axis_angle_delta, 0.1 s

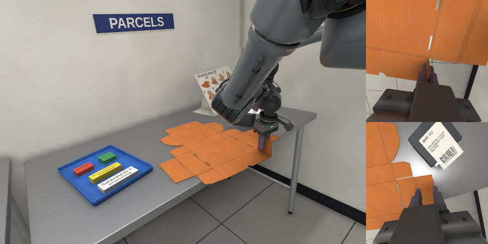R 536 -245 139, 24 -1 -97, -3 -100 0, 30. L 384 -100 32, 15 -1 -99, -2 -100 0, 6. Base. Camera -153 585 490, 81 -46 -36, -52 -85 -9

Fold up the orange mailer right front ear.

right position: 0.0 0.0 0.0
left position: 0.0 0.0 0.0; rotation: -0.02 0.16 0.99 0.6; gripper: 1.8
base: 0.0 0.0 0.0
